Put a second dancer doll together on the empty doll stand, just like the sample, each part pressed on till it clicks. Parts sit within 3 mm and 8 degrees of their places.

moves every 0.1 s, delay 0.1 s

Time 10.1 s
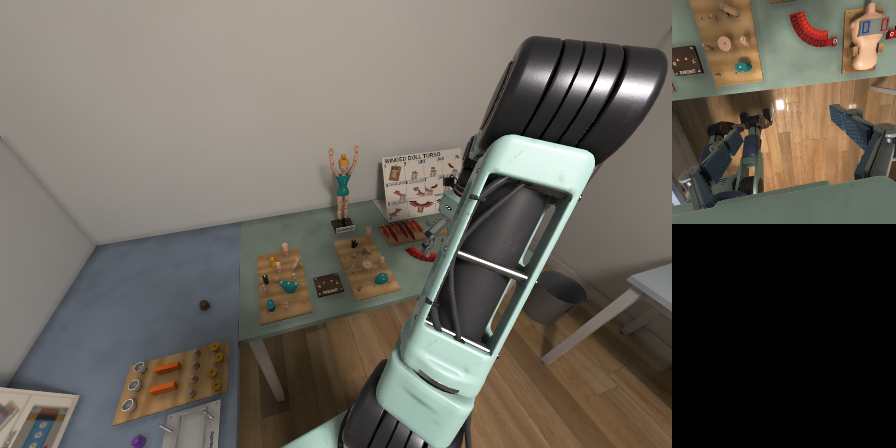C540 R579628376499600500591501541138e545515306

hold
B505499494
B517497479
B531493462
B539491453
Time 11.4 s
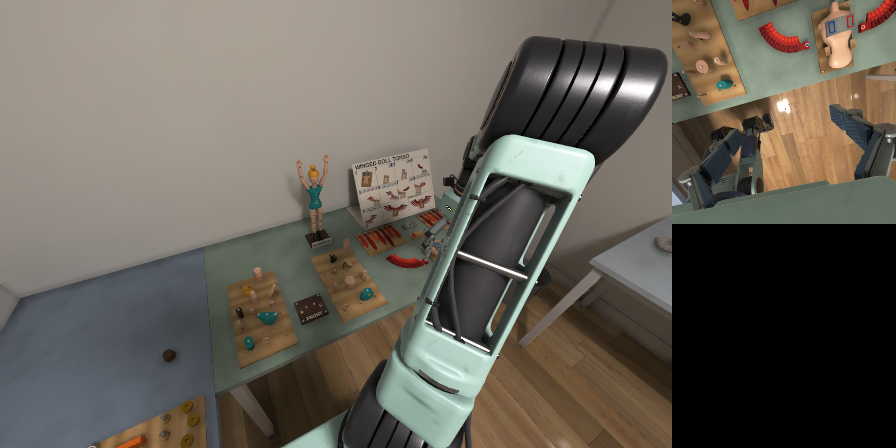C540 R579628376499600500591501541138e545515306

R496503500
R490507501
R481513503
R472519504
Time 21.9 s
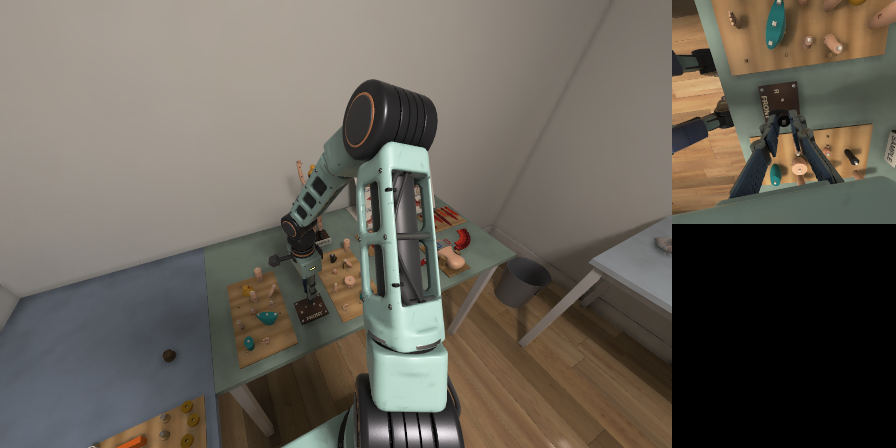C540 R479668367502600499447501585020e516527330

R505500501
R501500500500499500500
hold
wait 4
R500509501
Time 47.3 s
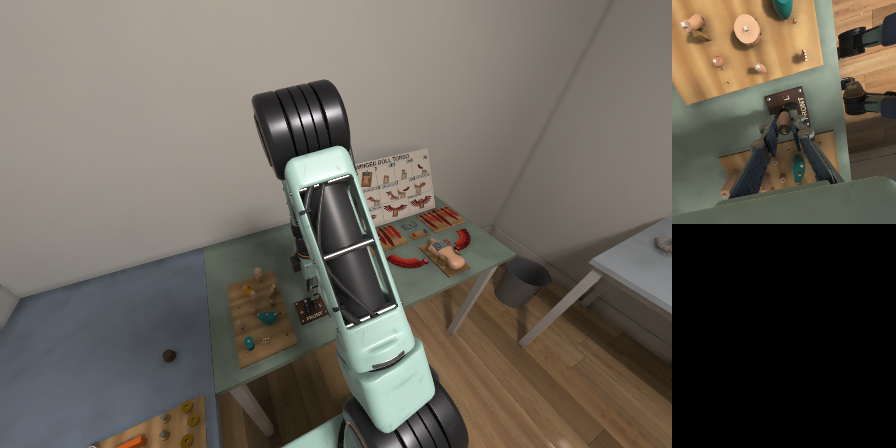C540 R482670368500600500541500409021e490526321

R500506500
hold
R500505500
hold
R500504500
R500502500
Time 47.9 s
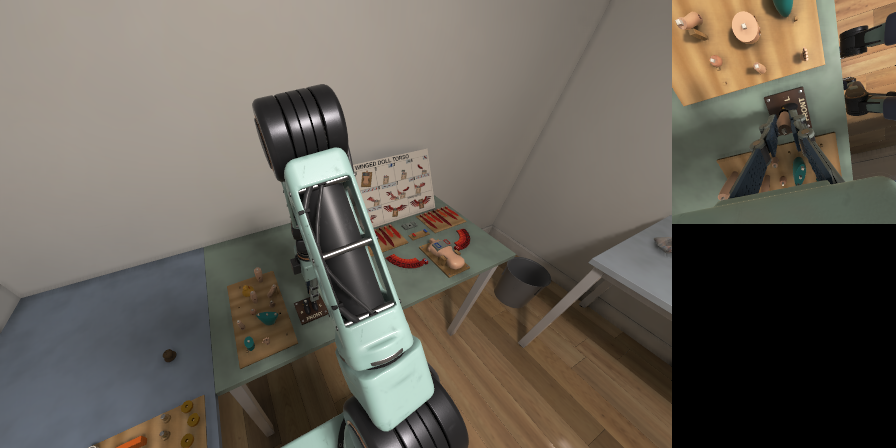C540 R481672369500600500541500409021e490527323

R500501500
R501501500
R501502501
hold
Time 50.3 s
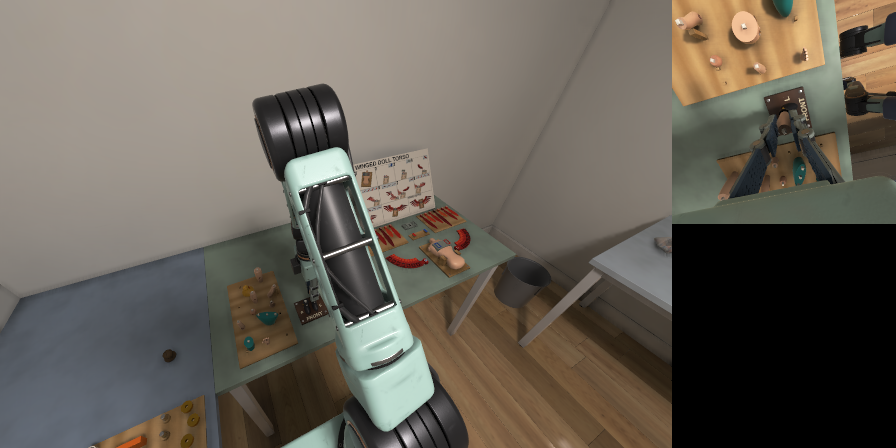C540 R481672368500600500541500409021e490527322

R501502502
R500502502
R499502502
R498502501
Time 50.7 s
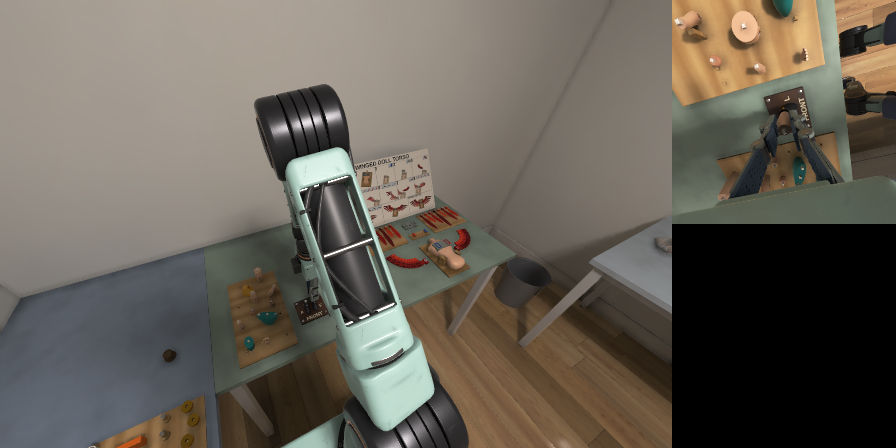C540 R482672369500600499541499409021e490527323

R498502500
R498502499
R499502498
R500502498
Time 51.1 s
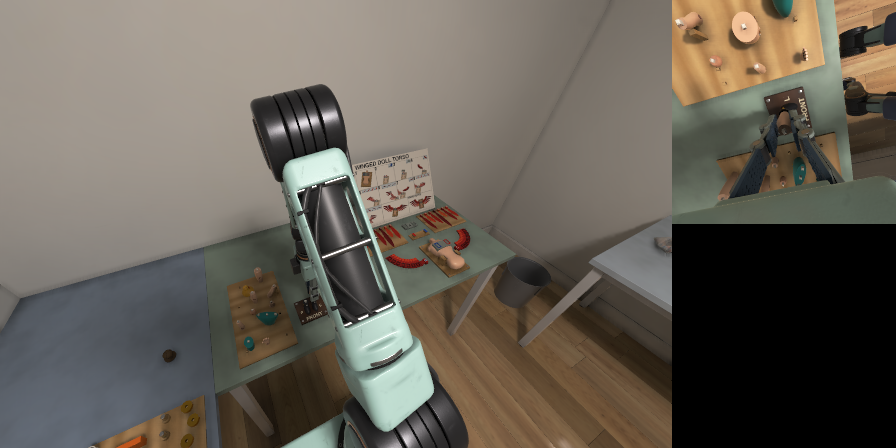C540 R481672368500600500541500409021e489527322

R501502498
R502502499
R502502500
R502502501
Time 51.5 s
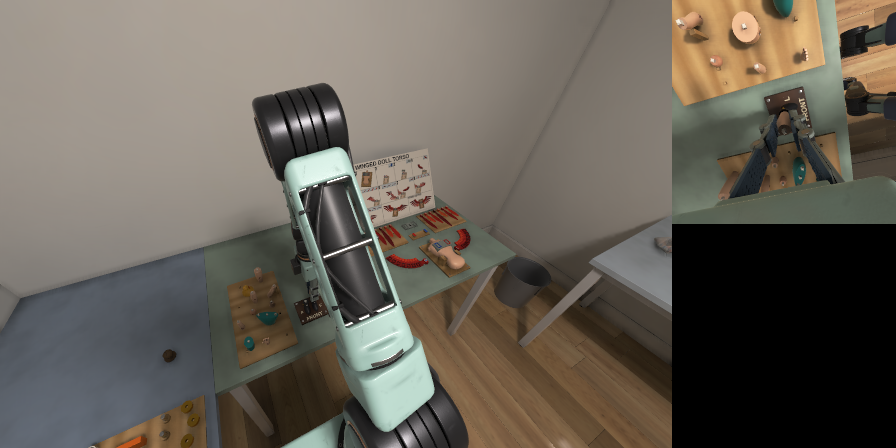C540 R482672368500600500541501409021e490527322

R501502501
R500502500
R500503500
hold
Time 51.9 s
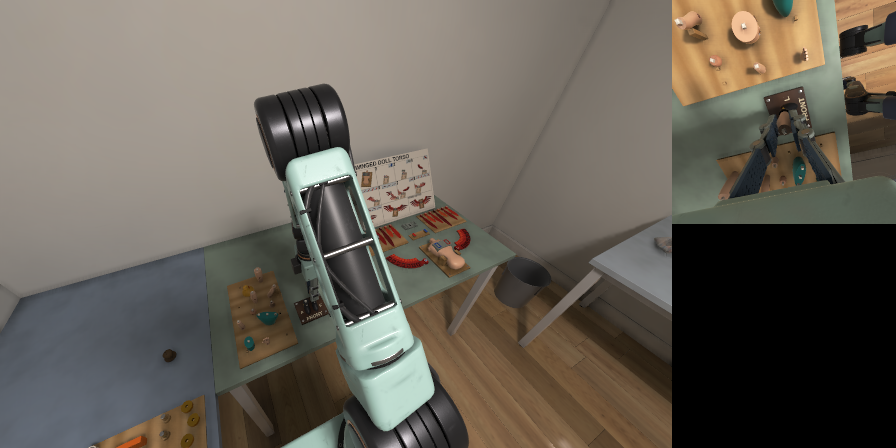C540 R482672369500600500541500409021e490527322

hold
R500498500
R500492500
R500483500
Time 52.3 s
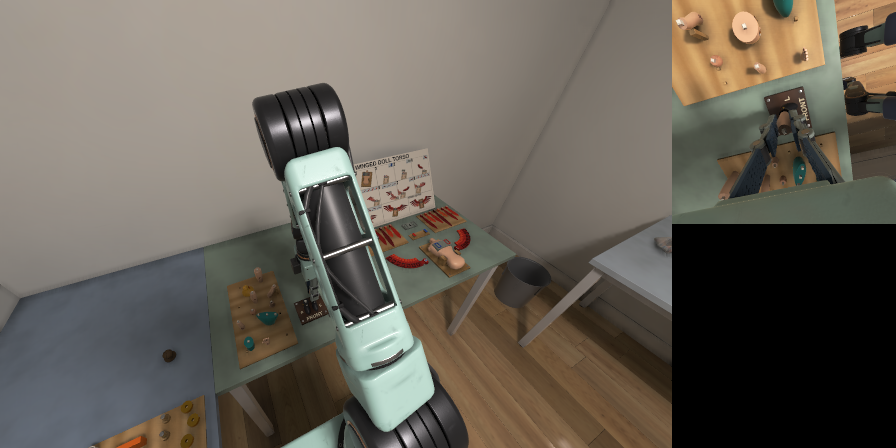C540 R482671368500600500541500409021e490526322

R500476499
R500479499
R500487500
R500494501
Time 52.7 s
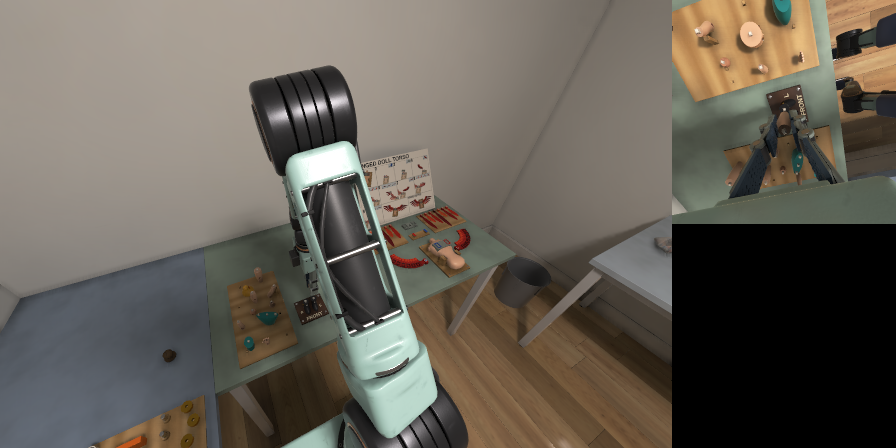C540 R482663368500600500541500409021e492522317

hold
hold
hold
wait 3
R500510500500500501500
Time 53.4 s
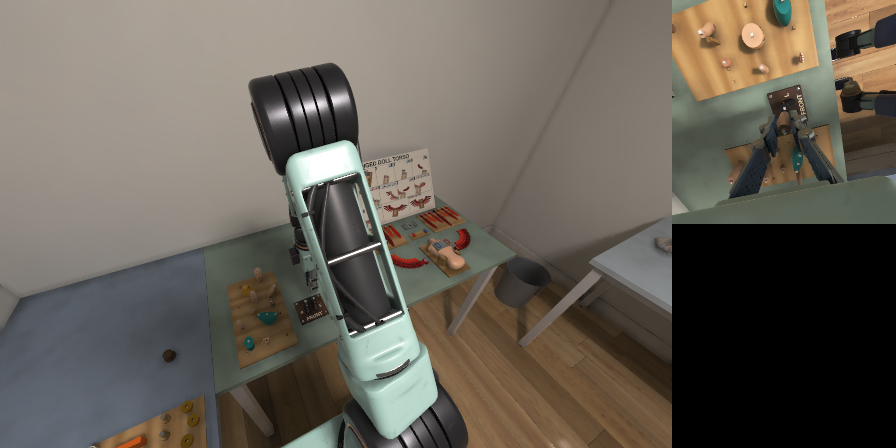C540 R482662368500600500541500409021e492521316

R500519500
R500521500500500501500
R500518500
R501515500
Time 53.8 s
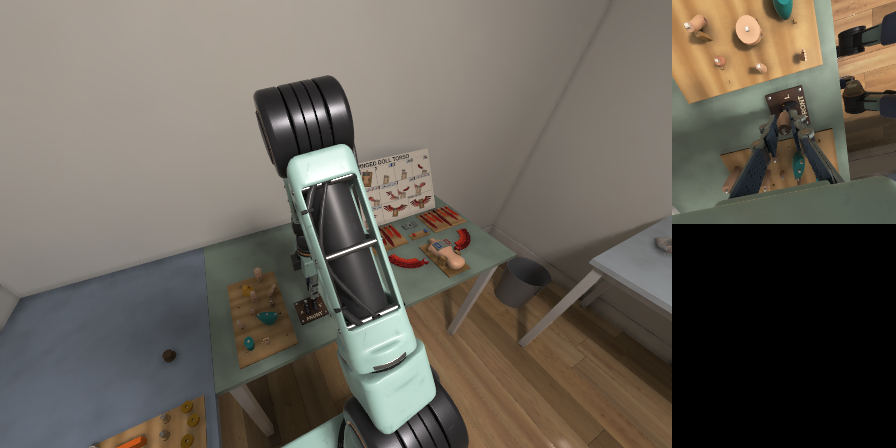C540 R482668368499600500541500409021e491524320

R500511501
R500507500
hold
hold
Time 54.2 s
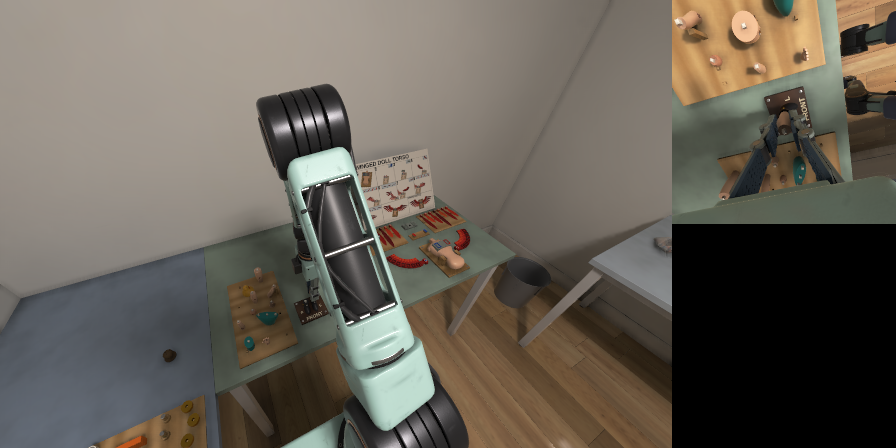C540 R482672369498600500541500409021e491527323

R500506500
R500507500
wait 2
R500502500
R500498500
hold
R500498499
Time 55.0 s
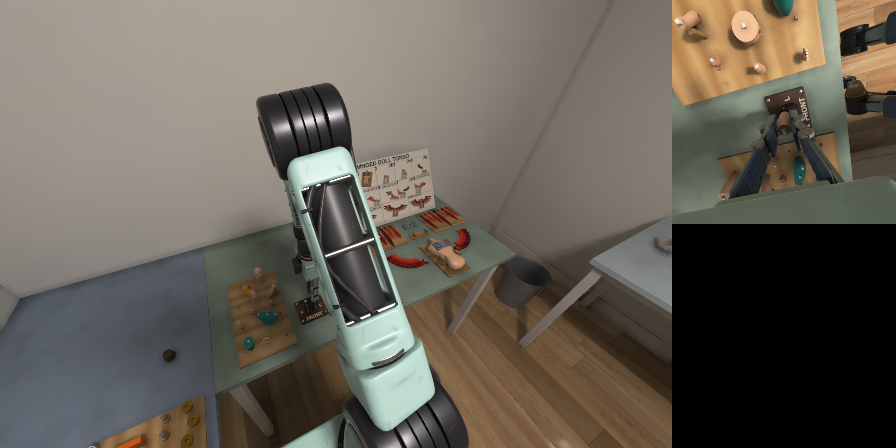C540 R482672368498600500541500409021e491526322

hold
hold
R500496500
R500491500
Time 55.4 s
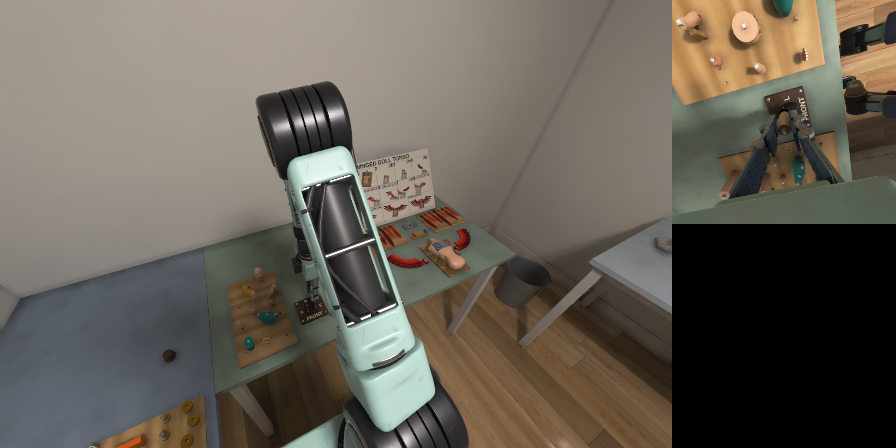C540 R482671368499600500541500409021e491526322

R500484500
R500480500
R500482500
R500488500
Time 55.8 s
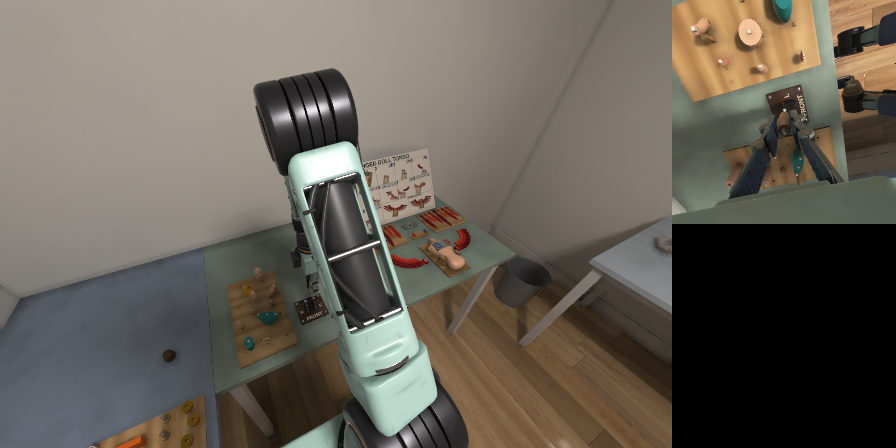C540 R482665368498600500541501409021e492523318

hold
hold
R500500500
hold
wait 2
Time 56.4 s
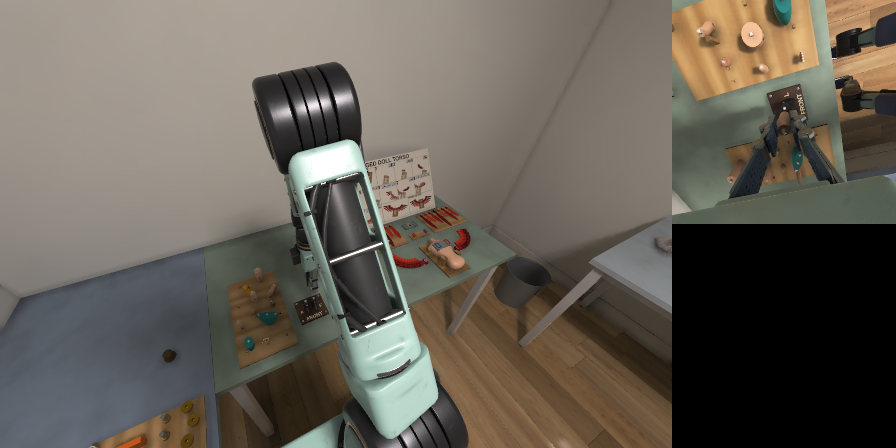C540 R482662368499600500541500409021e493521316

hold
R500500500500504500500
R500502500500509500500
R500510500500510500500
R500517500500509500500
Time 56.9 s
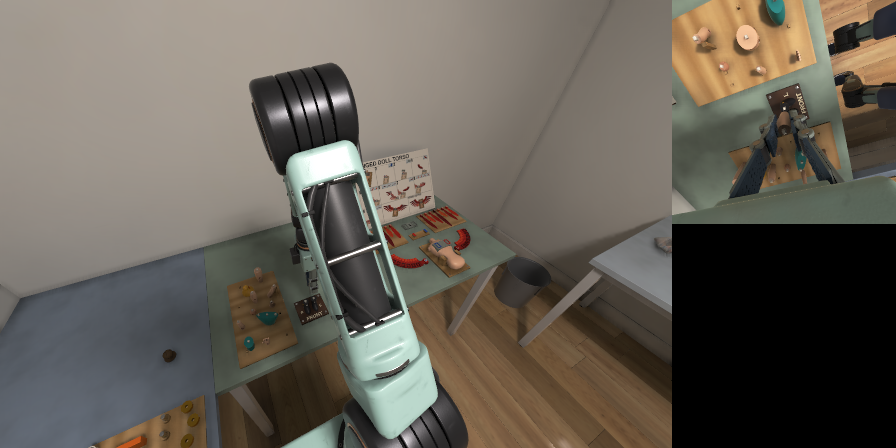C540 R482662368499600500535500406021e492521316

R500519501501506500500
R500517501
R500515500
R499512500500500500500
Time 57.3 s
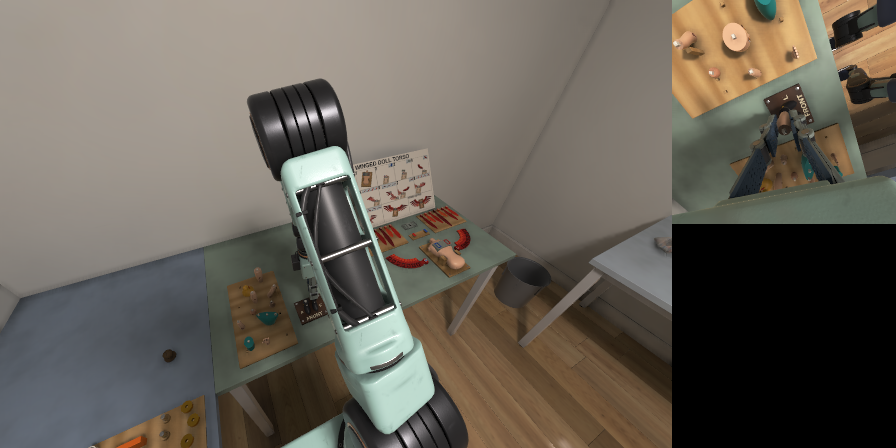C540 R482670368499600501526501403021e489525320

R500507499
R500504500
hold
hold
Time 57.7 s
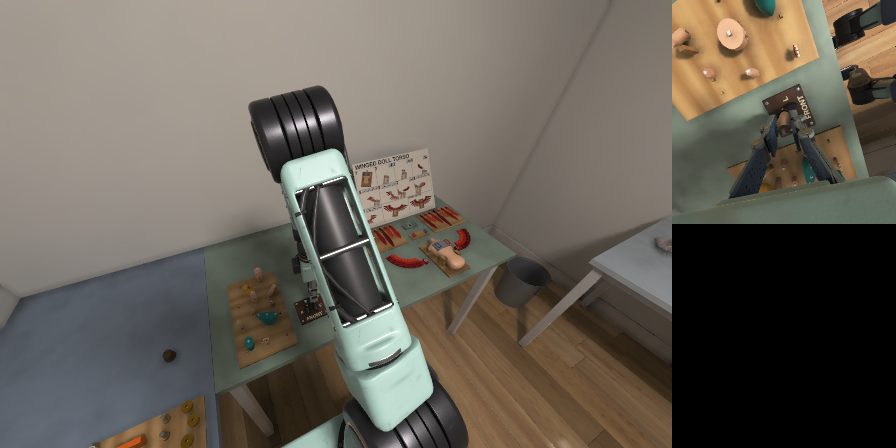C540 R482673368499600500526501403021e489527322

R500504500
R500507500
hold
hold
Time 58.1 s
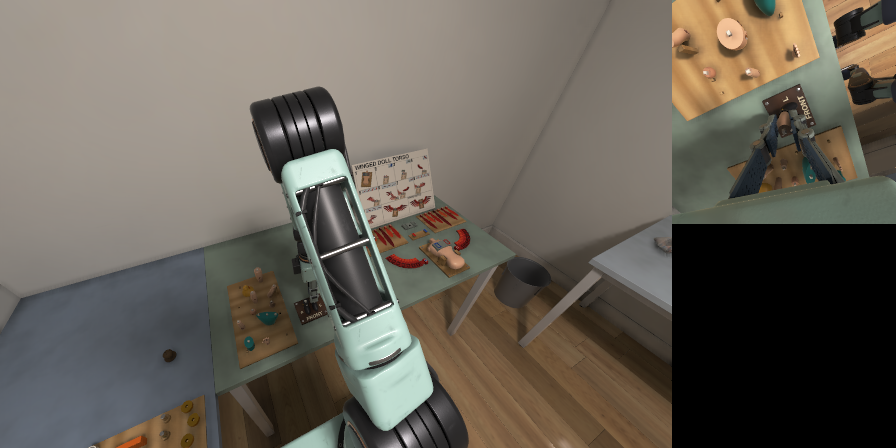C540 R482673369498600501526501403021e489528323

R500501500
R500496500
R500495500
hold
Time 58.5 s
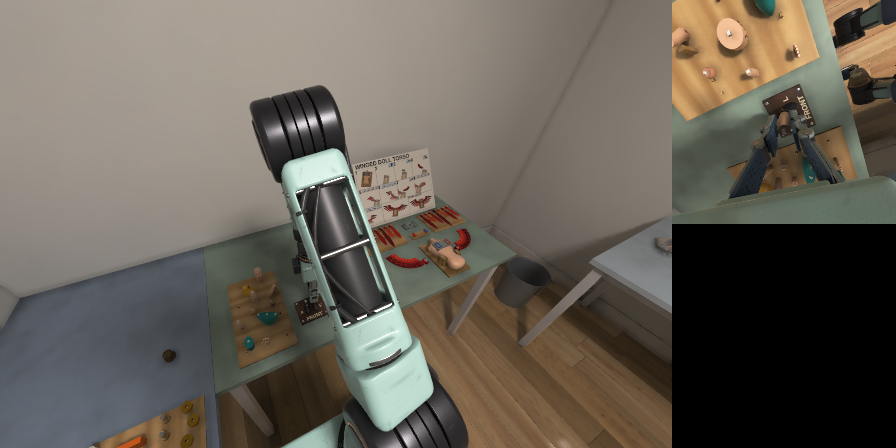C540 R482673368499600500526501403021e489527322

hold
R500495500500500500511
hold
hold
hold
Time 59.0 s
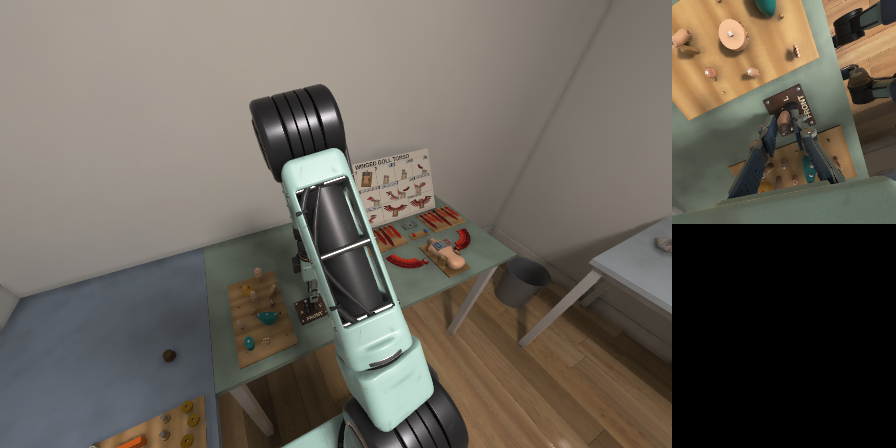C540 R482672368499600500526501403026e489527322

hold
hold
hold
R500495500
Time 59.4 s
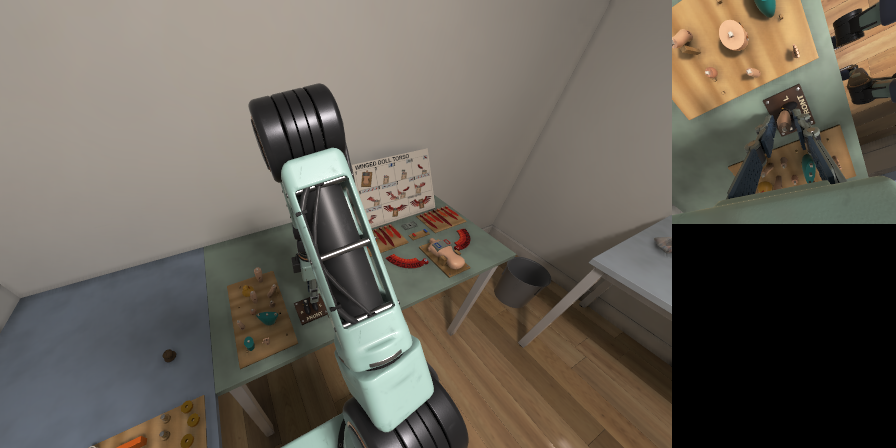C540 R482672368499600500526501403032e489527322

R499488500
R497478498
R494473497
R489479494500501500500
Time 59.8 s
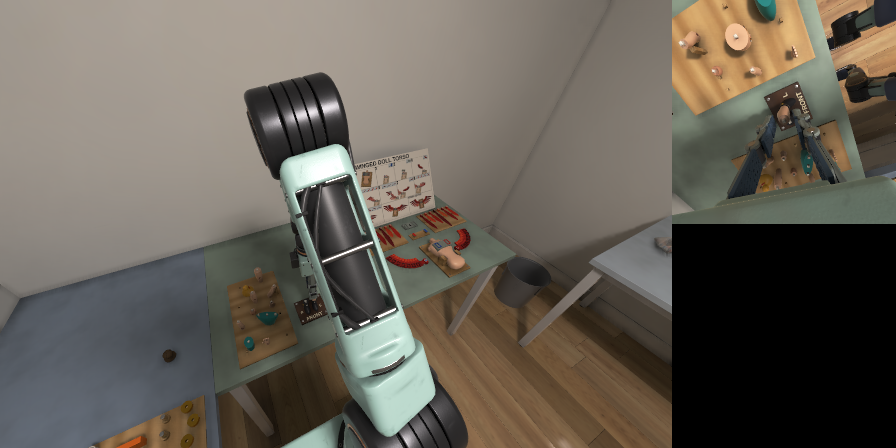C540 R481665368499600501526501403032e490524318

R481490492
R471501494499501500500
R462507498499502500500
R452510503499503499500
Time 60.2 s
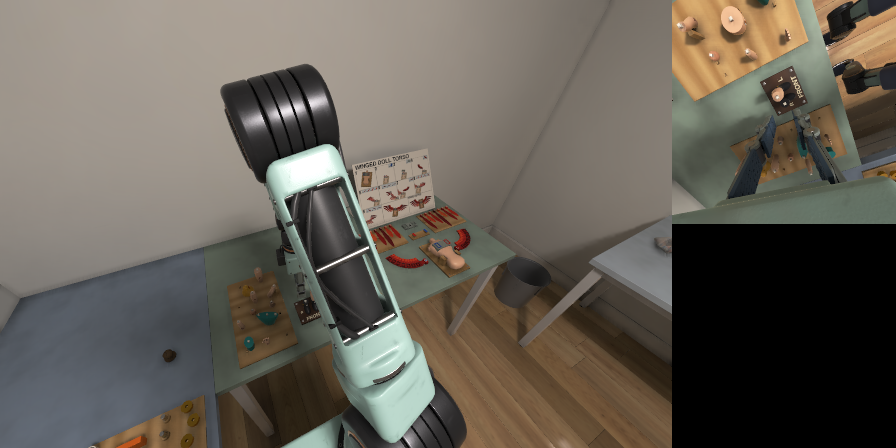C540 R473661366498600500525501403032e487521313

R445509507500504500500
R442509509500504500500
R445508510500503500500
R452506510500503500500
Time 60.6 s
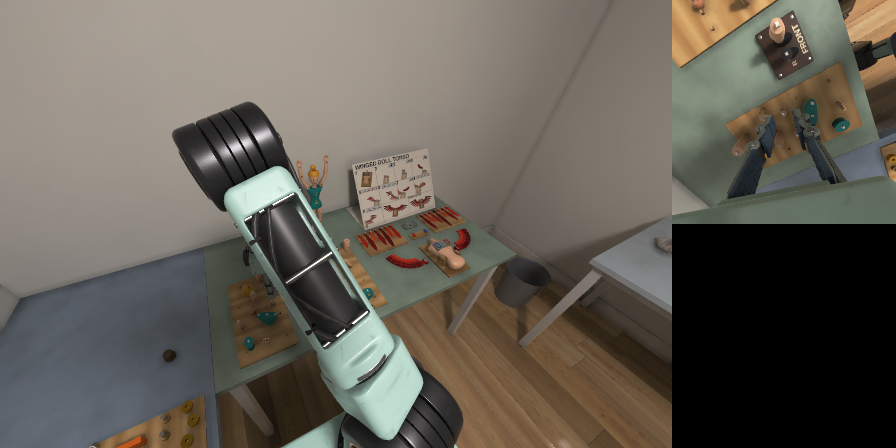C540 R447666369500600499519499402032e473530313

R460504508500502501500
R472503506500501501500
R484502504
R493501502
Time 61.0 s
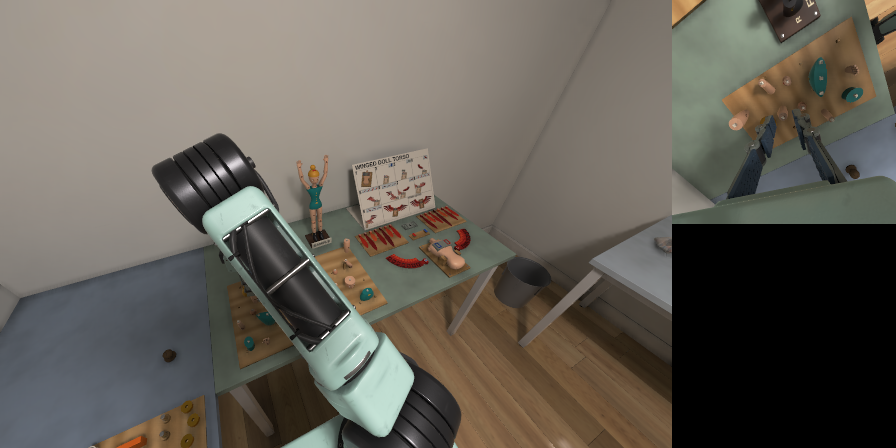C540 R432668372500600499517499401032e464539314

hold
hold
hold
hold
hold
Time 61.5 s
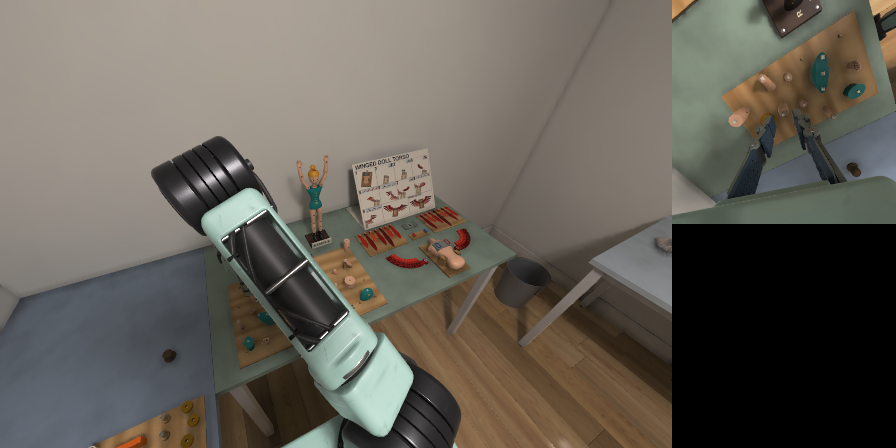C540 R430668372500600499516499401032e463539315

hold
R500510501
R500520501
R500528501
R500529501500501501500
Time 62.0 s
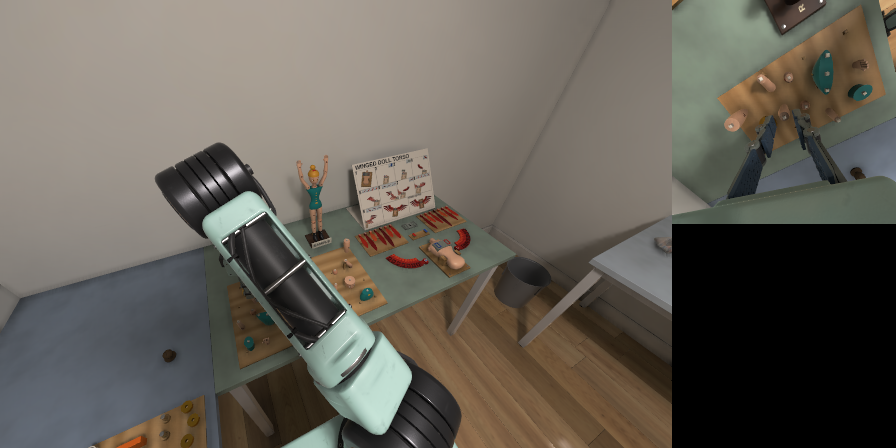C540 R430672372500600499516499401032e462542316

R501525500
R500516500
R499507500
R500502500
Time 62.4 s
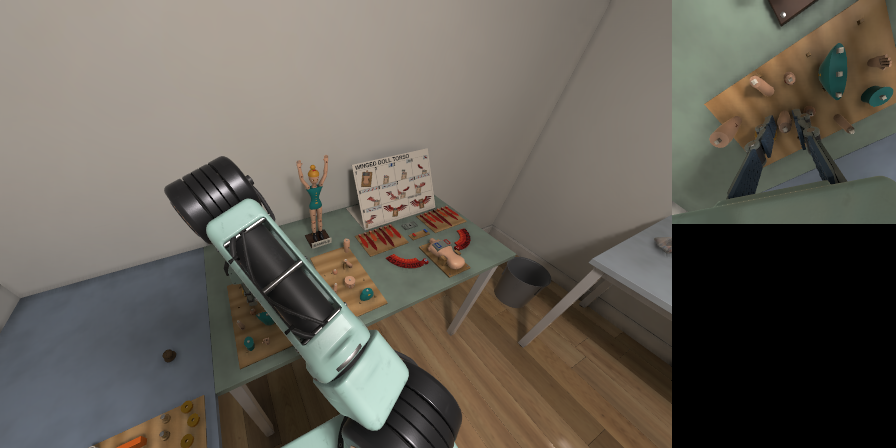C540 R431683373499600499516499401032e460548320

hold
hold
hold
R500500500500500500468
hold
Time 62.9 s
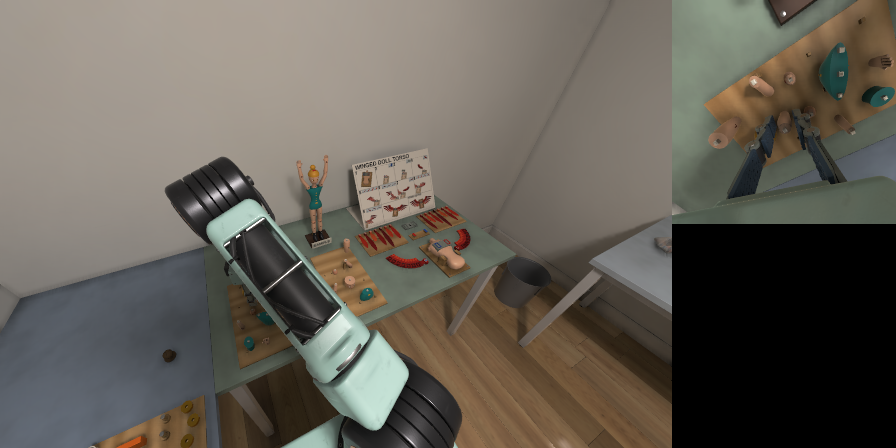C540 R431683372499600499516499401032e460548320

hold
hold
hold
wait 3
R500495500
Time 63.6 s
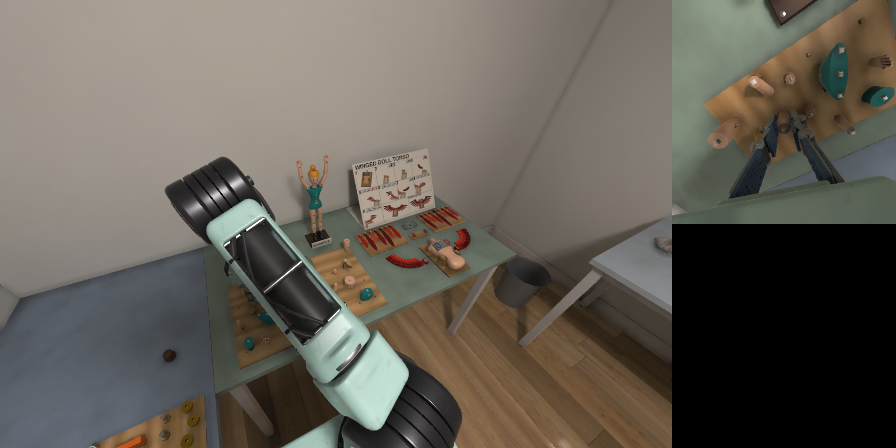C540 R431683372499600499516499401021e460548320

R501488500
R504479500
R509474498
R520478496e516478495
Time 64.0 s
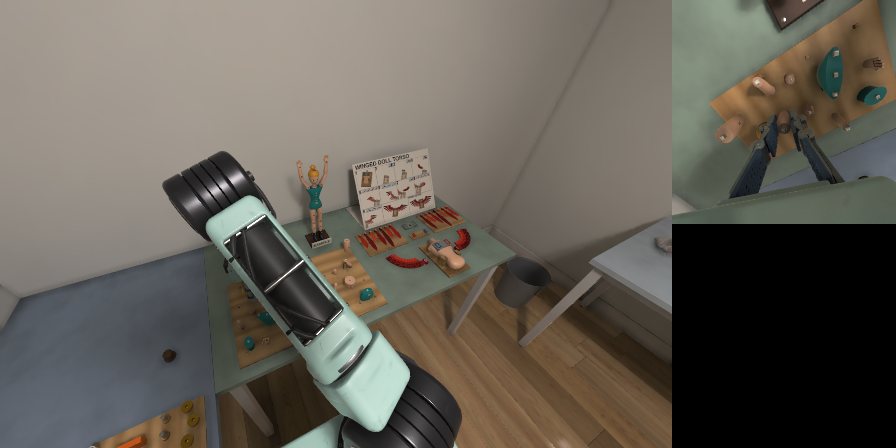C540 R431678373499600499516500401021e462545318

R531484495e520478498
R543487494e524476498
R550487492e527475496
R556486491500500499500e530474495
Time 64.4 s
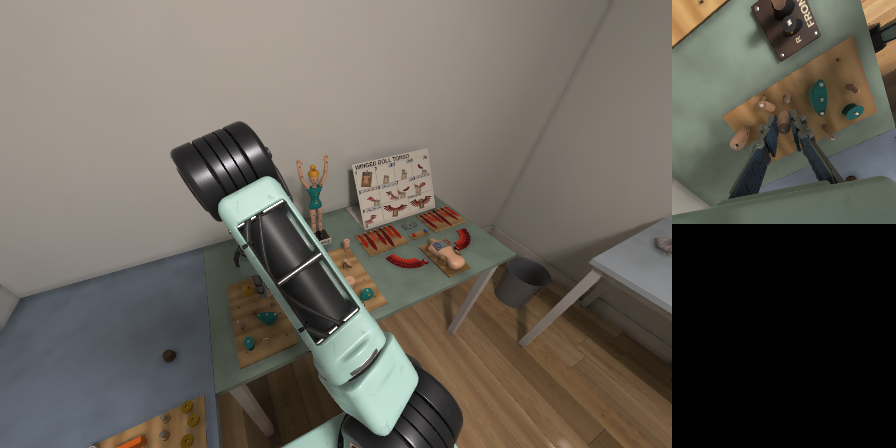C540 R444670370498600499516500401021e470534316

R554485491
R546487493500500499500
R538490494
R527494496
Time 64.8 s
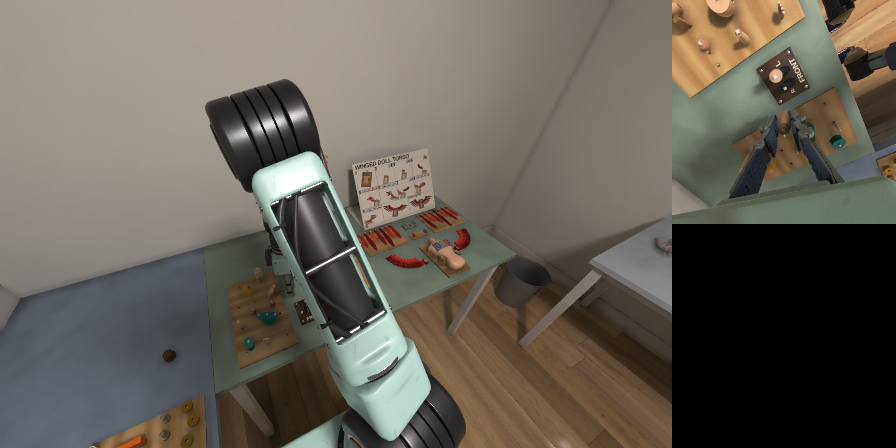C540 R467664367498600500516501401021e483524314

R515496498
R507498499
hold
hold
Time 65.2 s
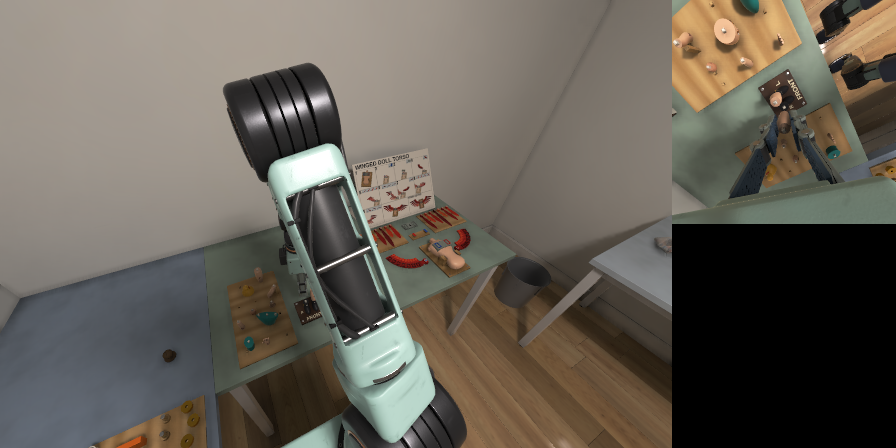C540 R475661365499600500516500401021e488521313

hold
hold
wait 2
R500510500
R500520501
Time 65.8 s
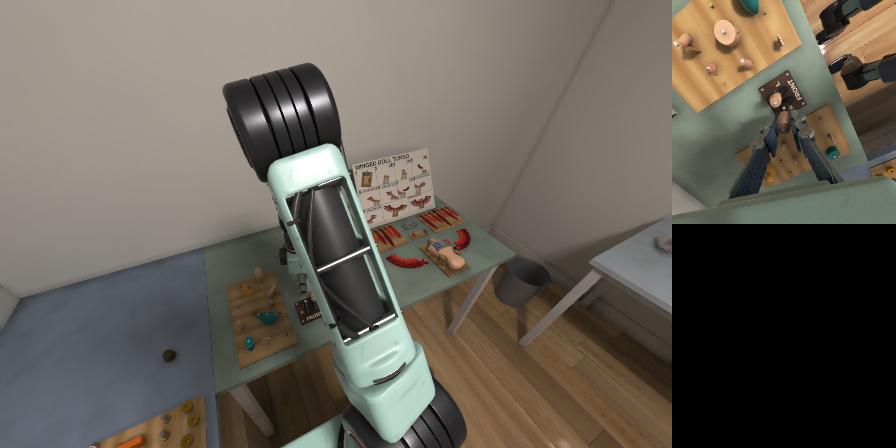C540 R475662365499600500516500401021e487521313

R499521501
R500517500
R500514500
R500512500
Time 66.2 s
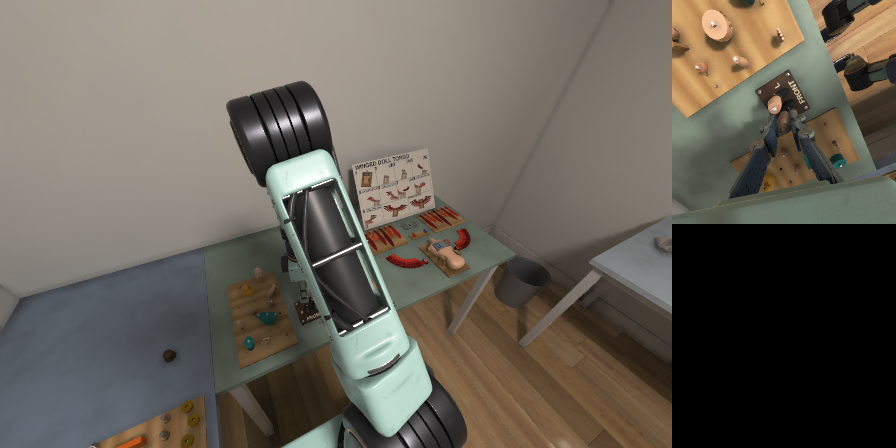C540 R475670366499600500516500401021e485526318

R500507500
hold
hold
R500500500500500500500
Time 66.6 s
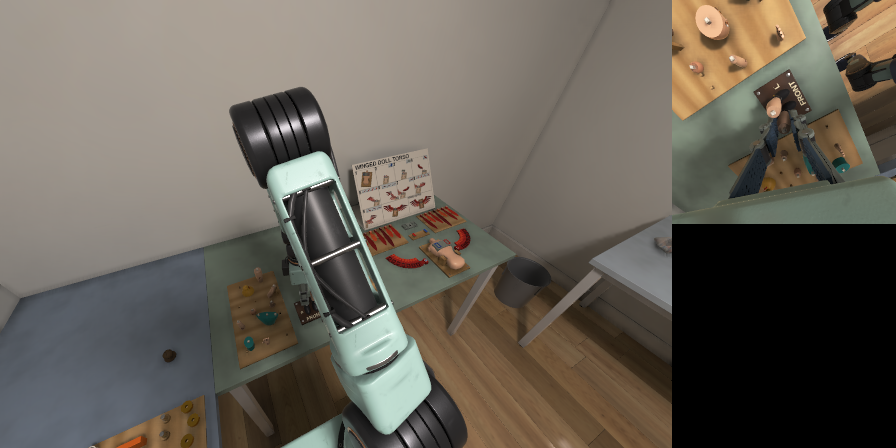C540 R475673365499600500515500401021e485527320

R500501500
R500504500
R499507500
hold
hold
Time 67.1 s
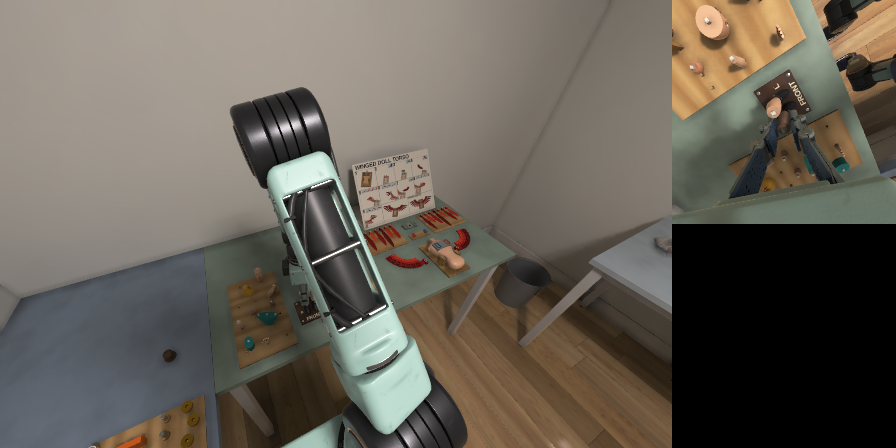C540 R475673366499600500515501401021e484527320

R500502500
R500498500
R500497500
hold
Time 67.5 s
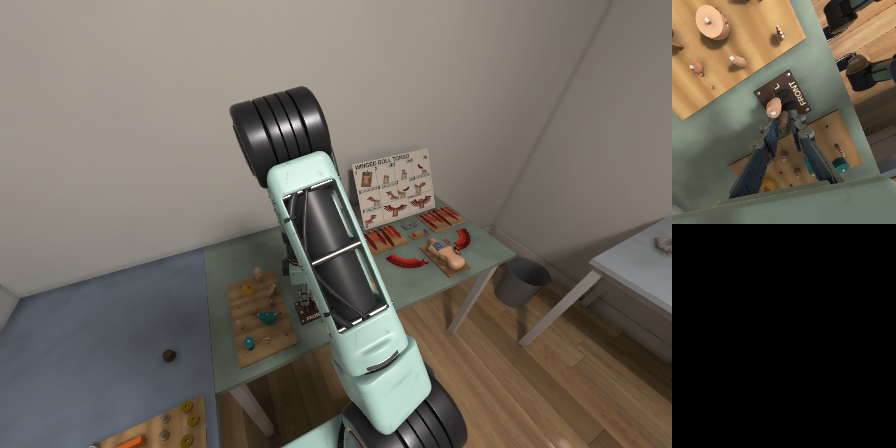C540 R475673365499600500516500401021e485527319

hold
R500497500500500500511
hold
hold
hold
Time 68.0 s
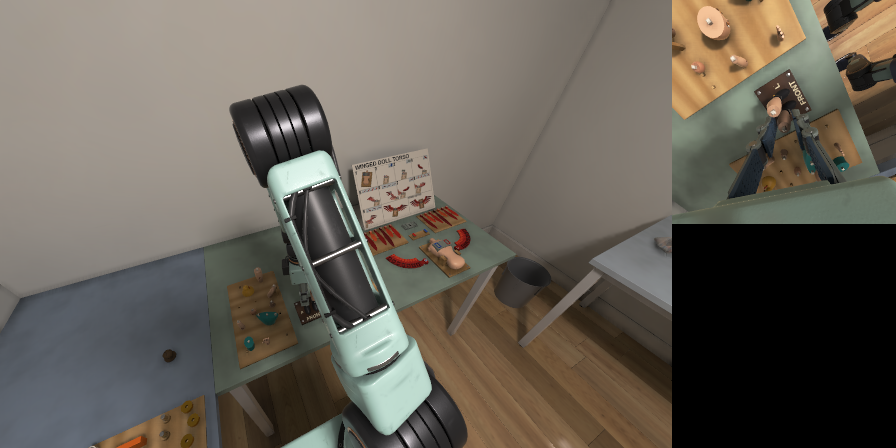C540 R475672366499600501516501401032e485527319

hold
hold
R500494500
R499486500
R497477498500499500500
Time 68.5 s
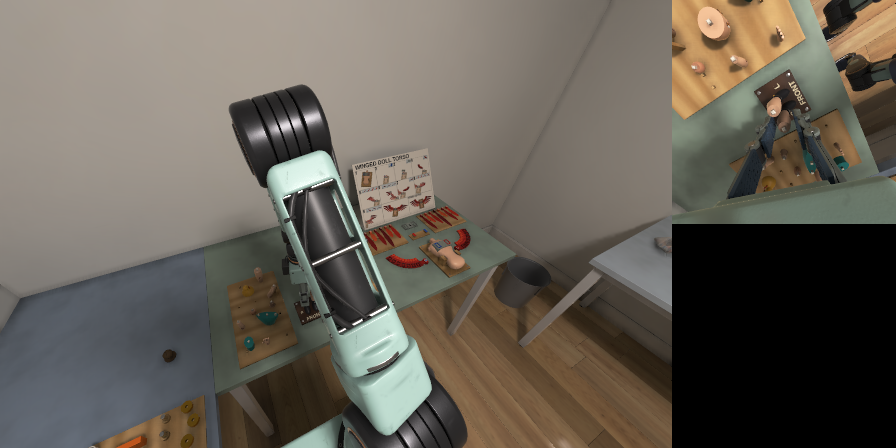C540 R475671365499600500516501401032e485526318

R493472496501497499500
R486480493501494498500
R481494489502490497500
R479509481504484495500
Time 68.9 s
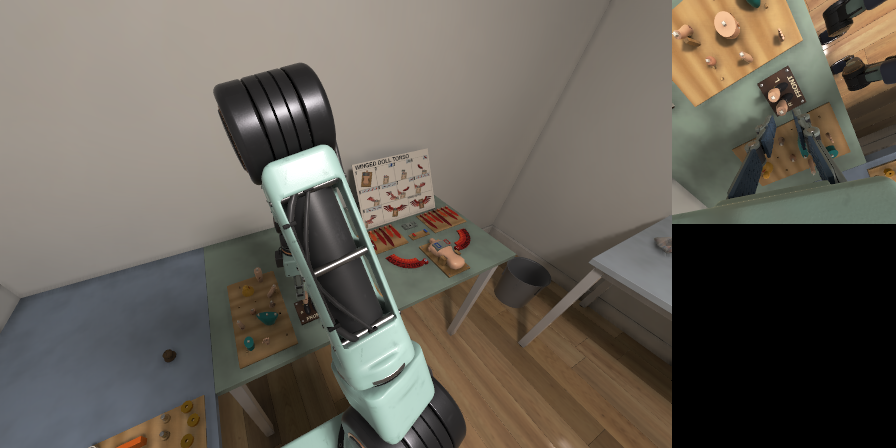C540 R472661364500600502520502402032e485521311

R480519471505478493500
R484526462505474491500
R488528459505472490500
R491527460504475490500
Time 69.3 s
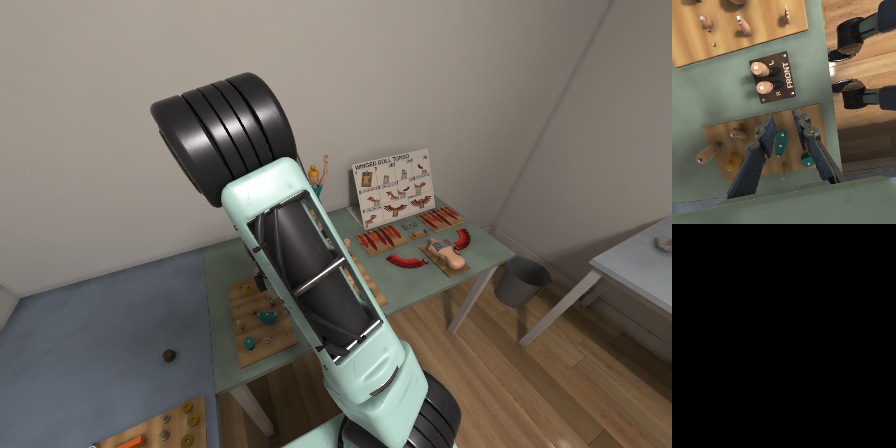C540 R464668352508599509550504413032e475523303

R493522467502481492500
R495517475501487494500
R497510485501493497500
R499504493
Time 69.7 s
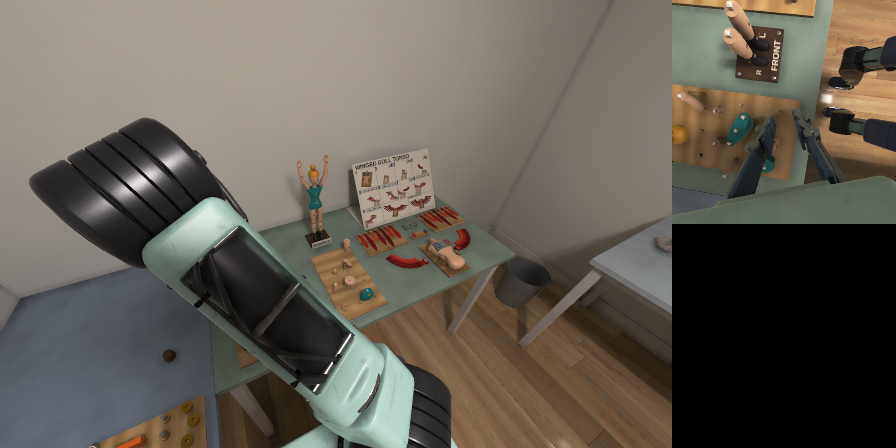C540 R461677339516597517573500432032e460529292

R500501498
hold
hold
hold
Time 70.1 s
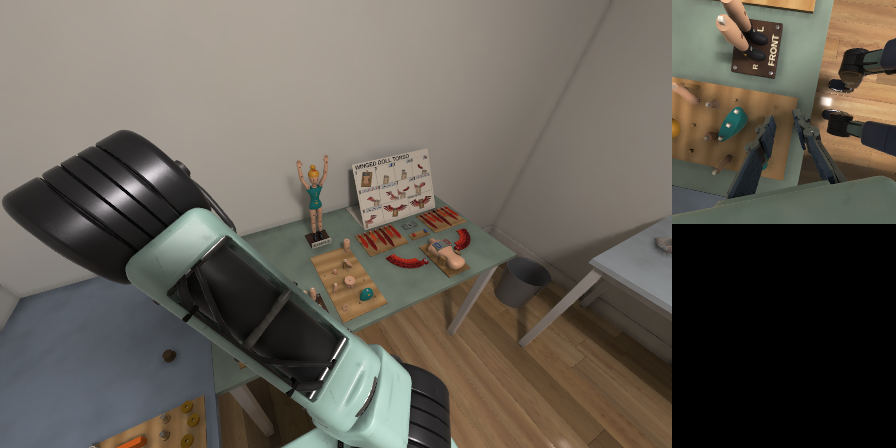C540 R460679336517597518575499434032e459529290

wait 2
R500495500
R498490499
R493485497
R487483494499500501500
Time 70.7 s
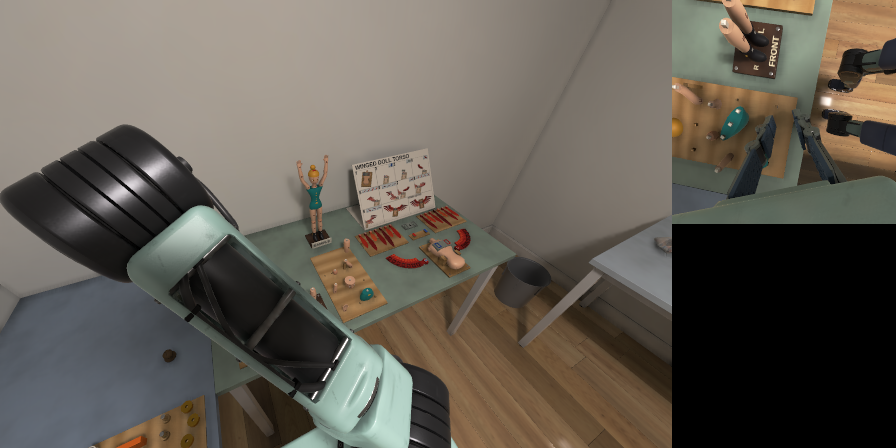C540 R460677336517597518575499434032e460528289

R477489489497501503500
R468498485494503505500
R460508482492504507500
R457513480490504509500
